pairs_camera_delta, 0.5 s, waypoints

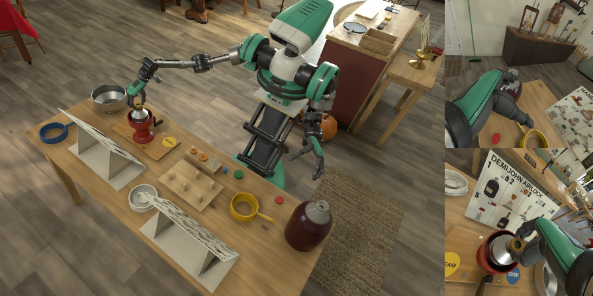R -435 -223 1403, -9 66 75, -75 45 -49, 29, tips 15 24 124, 24 68 125, 7 69 124, -10 43 56, -22 42 51. L 325 80 1100, -64 77 4, -68 -59 44, 96, tips 15 12 123, 21 -106 124, 4 -106 125, -13 -107 122, -28 -104 102. Base. Camera 1182, 9 -66 -74

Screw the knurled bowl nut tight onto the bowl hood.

R: position x=-1 y=+1 z=+1 rotation rx=-1.6 ry=+11.2 rz=+12.5 grip=-15 thumb thumb_x=+0 thumb_y=+5 thumb_z=-1 index index_x=+0 index_y=-2 index_z=+0 middle middle_x=+0 middle_y=-3 middle_z=-1 ring ring_x=+0 ring_y=+0 ring_z=+0 little little_x=+1 little_y=+0 little_z=+0 | L: position x=+0 y=+0 z=+0 | base forward=+0 left=+0 turn_left=+0.0
